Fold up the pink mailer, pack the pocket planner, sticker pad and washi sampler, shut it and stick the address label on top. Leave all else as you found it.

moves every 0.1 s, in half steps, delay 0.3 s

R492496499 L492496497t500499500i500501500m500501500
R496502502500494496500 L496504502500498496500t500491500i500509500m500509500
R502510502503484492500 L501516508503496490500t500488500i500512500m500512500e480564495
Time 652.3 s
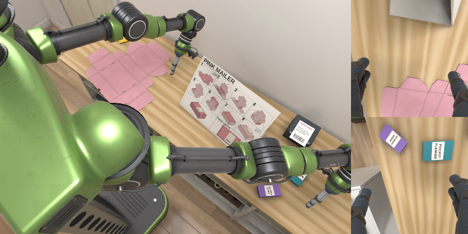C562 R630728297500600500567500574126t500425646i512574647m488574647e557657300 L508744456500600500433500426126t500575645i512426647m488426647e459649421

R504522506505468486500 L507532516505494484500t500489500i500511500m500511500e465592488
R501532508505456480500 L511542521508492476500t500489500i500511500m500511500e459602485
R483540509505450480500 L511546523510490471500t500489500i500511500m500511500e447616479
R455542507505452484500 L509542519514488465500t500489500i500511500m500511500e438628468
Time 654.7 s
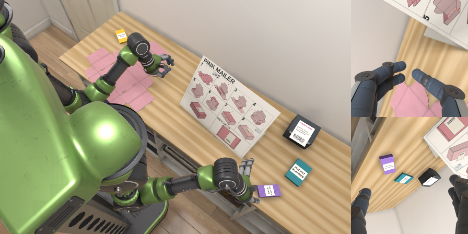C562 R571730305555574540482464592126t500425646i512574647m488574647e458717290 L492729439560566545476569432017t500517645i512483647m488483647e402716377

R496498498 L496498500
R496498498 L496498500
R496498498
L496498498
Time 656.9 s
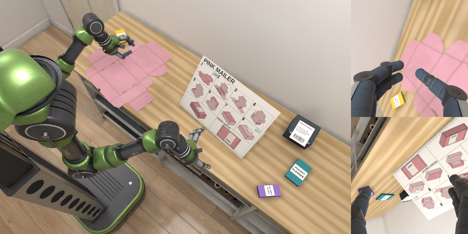C562 R523730340553574542478464591126t500425646i512574647m488574647e413717319 L438728471558566548479569430020t500519645i512482647m488482647e353716404

hold
hold
hold
hold
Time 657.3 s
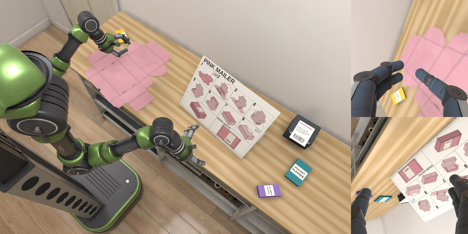C562 R523730340553574542479464591126t500425646i512574647m488574647e411717321 L438728471558566548479569431020t500519645i512482647m488482647e351716405

R496504526500496502500 L497502512504508500500 B500500500
R503518554500492506500 L505504520510518501500
R508532591499486510500 L512508533516530501500
R506542619499480514500 L513510543520538501500
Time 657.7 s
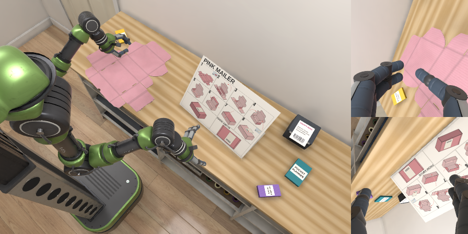C562 R522730342552574542478464591126t500425646i512574647m488574647e411717321 L438729472559566547477569432020t500519645i512482647m488482647e351716405

R497546644499478516500 L509514551522546501500
R486546659497476516500 L503518554524550504500
R471544666495474516500 L497522554526554504500
R461542666495474516500 L491524552526556506500
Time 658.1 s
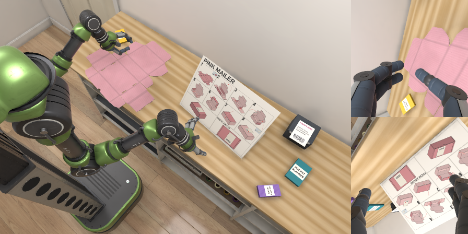C562 R524736357544577546473463589126t500425646i512574647m488574647e418717321 L440730477566562542466575443020t500519645i512482647m488482647e352715408

R449540665493474516500 L487524547526558508500
R439538662493476514500 L481528545525558510500
R428534658491476511500 L475530544525558510500
R416532655489476511500 L467534542523560512500
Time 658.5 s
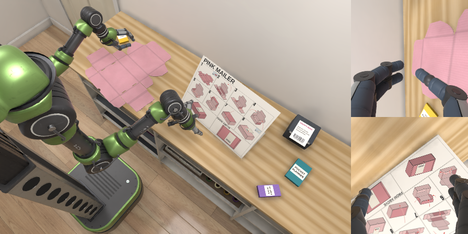C562 R518745387529583548463463585126t500425646i512574647m488574647e427717326 L440734486576559527448580470020t500519645i512482647m488482647e354714413

R404528648489476509500 L459534539523560512500
R395526642488476507500 L454536537521560513500
R385524635488476507500 L446538535521560515500
R376522628488476505500 L440538532519560517500
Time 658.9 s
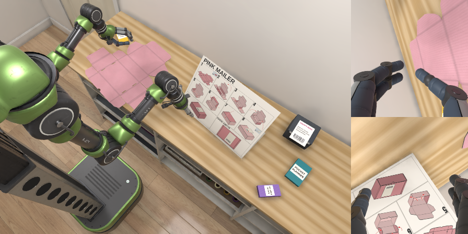C562 R505750412518587546454466582126t500425646i512574647m488574647e433716335 L435740493579561509439579500020t500519645i512482647m488482647e355712418

R368518620488478503500 L432540532517562517500
R361516611488478503500 L426540531517562519500
R355512603486478501500 L418542529515562519500
R350510595486478499500 L414540529515562519500
